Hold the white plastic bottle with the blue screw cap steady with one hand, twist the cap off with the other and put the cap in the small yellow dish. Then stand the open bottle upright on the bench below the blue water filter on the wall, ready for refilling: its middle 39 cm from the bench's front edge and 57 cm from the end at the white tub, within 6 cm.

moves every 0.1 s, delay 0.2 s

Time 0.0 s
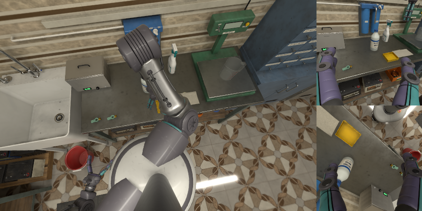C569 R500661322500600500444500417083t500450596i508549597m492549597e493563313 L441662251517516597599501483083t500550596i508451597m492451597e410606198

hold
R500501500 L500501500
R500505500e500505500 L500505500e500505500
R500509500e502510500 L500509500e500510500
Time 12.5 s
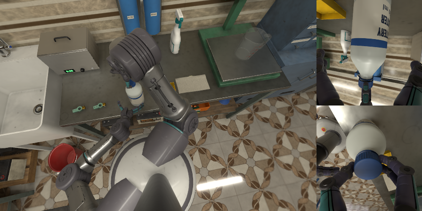C569 R472641336508599507510492599031t500476595i508518597m492519597e492558303 L471659322511542590401500512083t500558591i508443592m492443592e431637238

R501500500500502500500t500499500i500500499m500501500 L504507529t500495503
R500498500499508501500t500497500i500503500m500503500 L503505521t500494504i500504503m500504503
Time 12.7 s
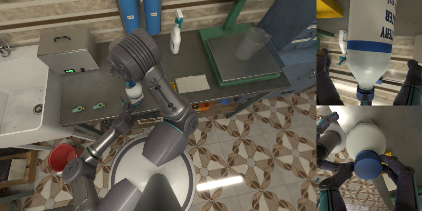C569 R472641336508599507510492599031t500476595i508519597m492519597e492558303 L471660327511542590401500512083t500556592i508445593m492445593e436637243

R500497500499516503500t500492500i500510500m500510500 L502503513t500492502i500507502m500507502
R501495500499527505500t500491500i500512500m500511500e504497499 L501501506t500492501i500509501m500509501
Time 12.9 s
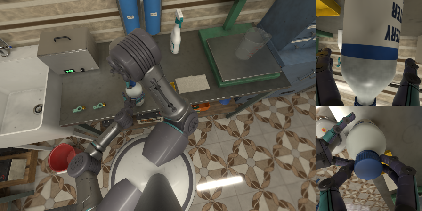C569 R472640336508599506515493599033t500475595i508519597m492520597e492558303 L472662332511542590401500512083t500553595i508447595m492447595e439636246

R501494499499535505500t500495500i500509500m500508500e503497497 L500500502i500506501m500506501
R500494499499535505500i500504500e501497496 Lt500503500i500505500m500505500
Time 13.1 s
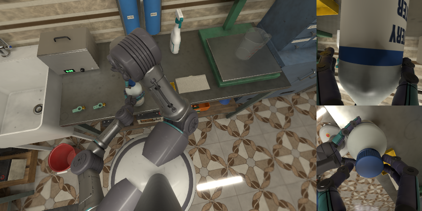C569 R473640336506600504533494594046t500470596i508526597m492527597e493557302 L472662334511542590401500512083t500548596i508453597m492453597e441636247

R500494500499531504500t500501501 Lt500504500i500505500m500505500
R500495500498523503500 Lm500505500
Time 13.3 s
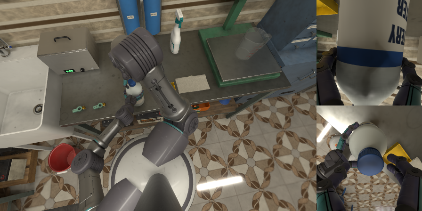C569 R472638336503600502557497582051t500468596i508530597m492530597e493557302 L472662334511542590401500512081t500548596i508456597m492455597e441636248

R500497500499515502500t500501500 Li500505500m500502500
R500499500500507501500 Lt500492503i500505501m500505501
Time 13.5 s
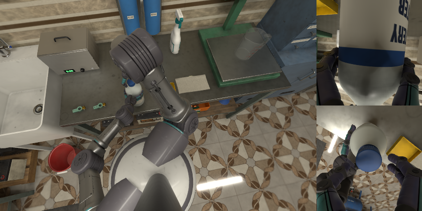C569 R472637336501600500571499570050t500468596i508530597m492530597e493556301 L472662334511542590401500512081t500551596i508459597m492458597e441636248

R500500500500502500500 Lt500474505i500517501m500518501
Lt500458502i500530499m500531499
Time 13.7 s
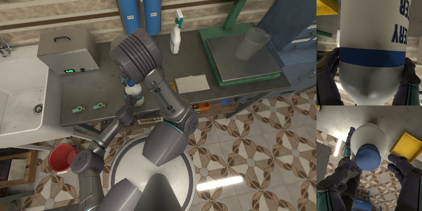C569 R472637336500600500576500565050t500469596i508530597m492530597e493556301 L472662334511542590401500512080t500550596i508459597m492458597e441636248

Lt500455499i500535497m500536497
Lt500456497i500536496m500537496
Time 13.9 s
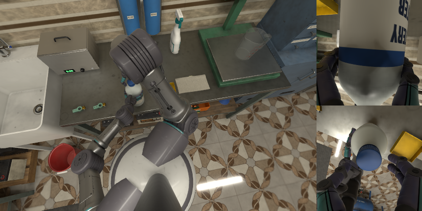C569 R472637336500600500576500565050t500469596i508530597m492530597e493556301 L472662334511542590401500512076t500547597i508460597m492459597e441636248

hold
R500500500t500501500i500498500m500498500 Lt500456497
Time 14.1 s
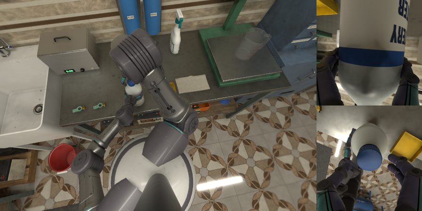C569 R472637336500600500576500565050t500469596i508530597m492530597e493556301 L472662334511542590401500512075t500546597i508460597m492459597e441636248

R499506502t500505500i500495500m500495500
R498512504
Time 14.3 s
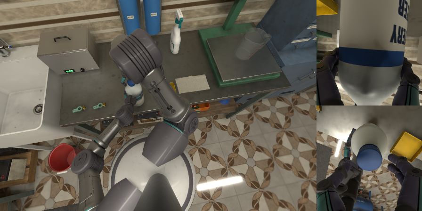C569 R472637336500600500576500565049t500469596i508530597m492530597e493556301 L472662334511542590401500512075t500546597i508460597m492459597e441636248

R498509503i500495500m500495500
Rt500505500i500495500m500495500
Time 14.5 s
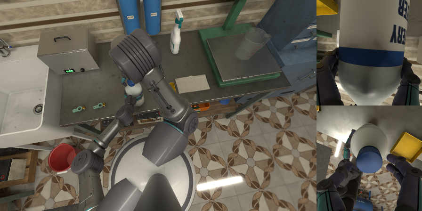C569 R472640337500600500576500565043t500472596i508527597m492527597e492558303 L472662334511542590401500512075t500546597i508460597m492459597e441636248

Rt500505500i500495500m500495500
Rt500505500i500495500m500495500
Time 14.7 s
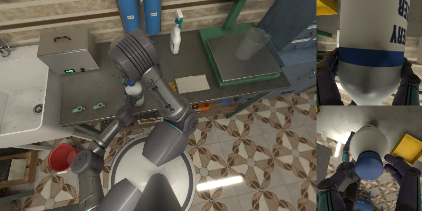C569 R472641337500600500576500565038t500474596i508524597m492524597e491558303 L472662334511542590401500512075t500546597i508460597m492459597e441636248

Rt500505500i500495500m500495500
Rt500500501i500495500m500495500
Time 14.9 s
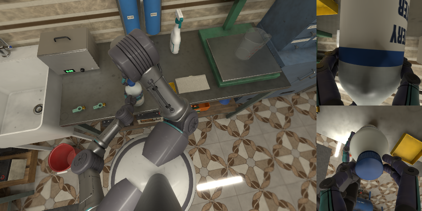C569 R472641337500600500576500565033t500477596i508521597m492522597e491558303 L472662334511542590401500512075t500546597i508460597m492459597e441636248

Rt500501500i500499500m500499500
Rt500515495i500489497m500489497
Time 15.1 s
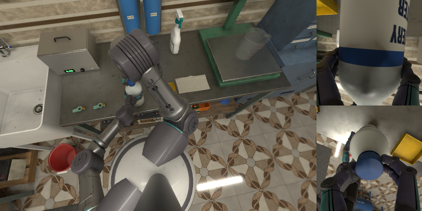C569 R472641337500600500576500565031t500478596i508520597m492521597e491558303 L472662334511542590401500512075t500546597i508460597m492459597e441636248

Rt500529486i500479492m500479492
Rt500535477i500472486m500471486
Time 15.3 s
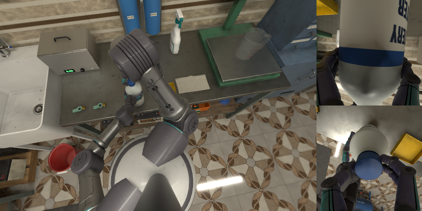C569 R472641337500600500576500565030t500478596i508519597m492520597e491558303 L472662334511542590401500512075t500546597i508460597m492459597e441636248

Rt500533479
Rt500533479i500472486m500470486
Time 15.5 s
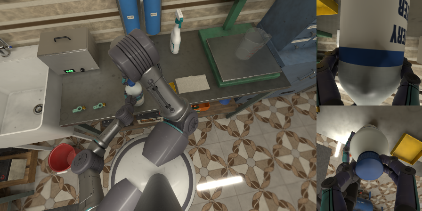C569 R472641337500600500576500565027t500480595i508518596m492520597e491558303 L472662334511542590401500512075t500546597i508460597m492459597e441636248

Rt500528485i500477490m500475489
Rt500525488i500480492m500477491
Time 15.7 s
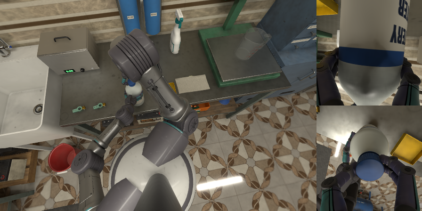C569 R472641337500600500576500565027t500481595i508518596m492520597e491558303 L472662334511542590401500512075t500546597i508460597m492459597e441636248

hold
R501499499
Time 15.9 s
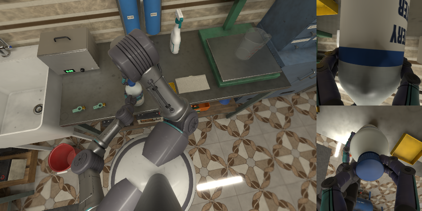C569 R472641337500600500576500565027t500481595i508518596m492520597e491558303 L472662334511542590401500512075t500546597i508460597m492459597e441636248

hold
Lt500457497i500536495m500537495
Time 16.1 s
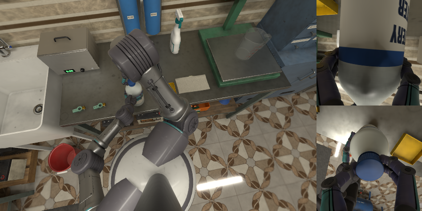C569 R472641337500600500576500565027t500480595i508518596m492520597e491558303 L472662334511542590401500512075t500546597i508460597m492459597e441636248

Rt500527487i500478492m500476491
Rt500530484i500476490m500474489
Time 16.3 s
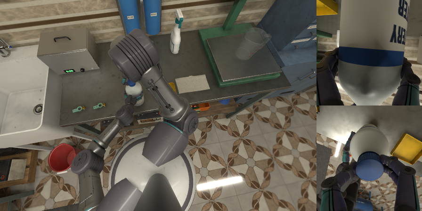C569 R472641337500600500576500565027t500480595i508518596m492520597e491558303 L472662334511542590401499512075t500546597i508460597m492459597e441636248

R500499500500499500500t500533479i500472486m500470485
R500499500500496500500
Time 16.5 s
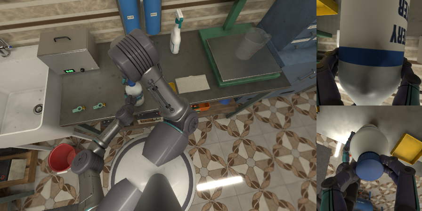C569 R472641337500600500576500565027t500481595i508518597m492520597e491558303 L472662334511542590401499512075t500546597i508460597m492459597e441636248

R501499500500493500500t500531482i500475488m500472487
R501499499500491500500t500527487i500479491m500476490
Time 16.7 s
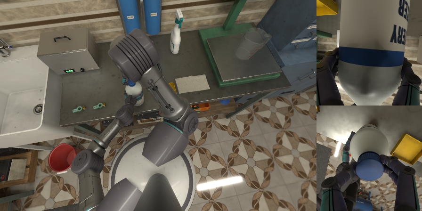C569 R472641337500600500574500567027t500481595i508517596m492519597e491558303 L472662334511542590401499512075t500546597i508460597m492459597e441636248

R500499499500490500500t500530484i500476490m500474489
R500499500500490500500t500532481i500474488m500472487
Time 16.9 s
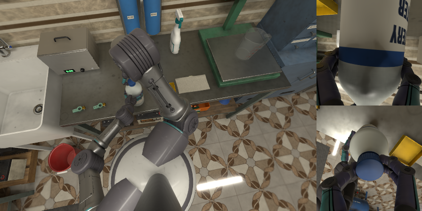C569 R472641337500600500570500572027t500480595i508518596m492519597e492558303 L472662334510542590401499512075t500546597i508460597m492459597e441636248

R501499500500490500500t500533479i500472486m500471485
R501499500500490500500
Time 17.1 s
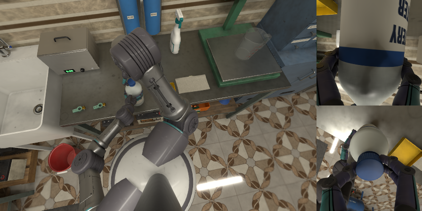C569 R472641337500600500565500576027t500480595i508518597m492519597e492558304 L472662334510542590401499511075t500546597i508460597m492459597e441636248

R501499499500489500500
R500499499500489500500m500471486 Lt500458498
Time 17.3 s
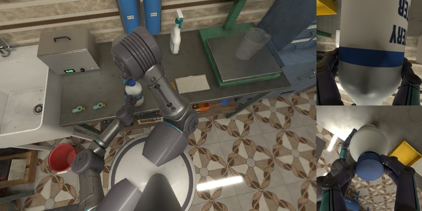C569 R472641337500600500560500580027t500480595i508518597m492519596e493558304 L472662334509542590401499511075t500546597i508460597m492459597e441636248

R500499500500489500500
R500499500500488500500
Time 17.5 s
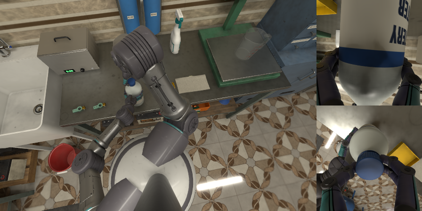C569 R472641337500600500554500584027t500480595i508518597m492519596e494558305 L472662334509542590401499511075t500547597i508461597m492460597e441636248

R500499500500486500500
R501499500500485500500
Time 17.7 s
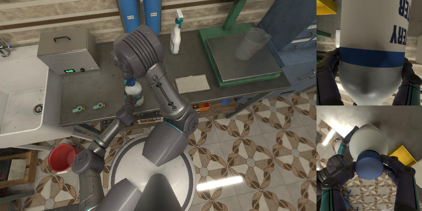C569 R472641337500600500547500588027t500480595i508518597m492518596e494558305 L472662334509542590401500510075t500547596i508461597m492460597e441636248

R501499500500483500500
R500499499500481500500
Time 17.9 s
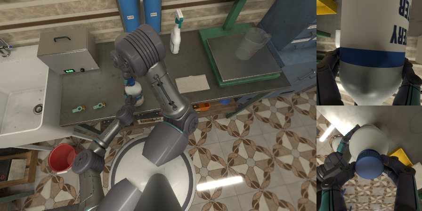C569 R472641337500600500539500592027t500480595i508519597m492518596e495558306 L472662334509542590401500510075t500547596i508461597m492461597e441636248

R500499499500484500500
R500499500
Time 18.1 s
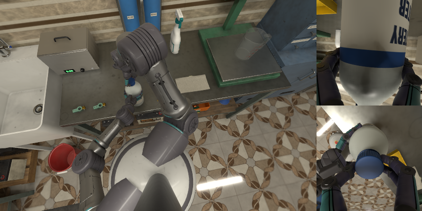C569 R472641337500600500527500596027t500480595i508519597m492518596e496557307 L472662334509542590401500510075t500548596i508461597m492461597e441636248

hold
hold
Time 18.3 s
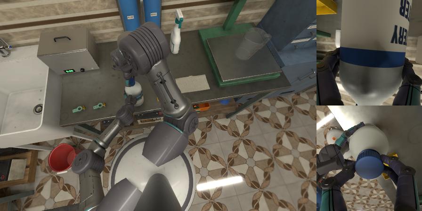C569 R472641337500600500521500598027t500480595i508519597m492518596e497557307 L472662334510542590401500511075t500548596i508461597m492461597e441636248

R500499500500495500500
R500499500500491500500
